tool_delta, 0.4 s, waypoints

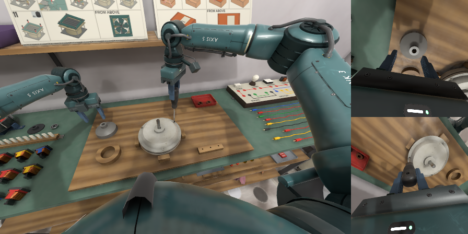R -5 275 414, 0 100 0, -45 0 -89, 31. L -388 397 399, 0 100 1, 95 0 30, 64. Base. Camera 517, 0 70 71, 100 0 0

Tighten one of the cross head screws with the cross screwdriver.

R500500502500500607490 L500500500500500500500 B500500500
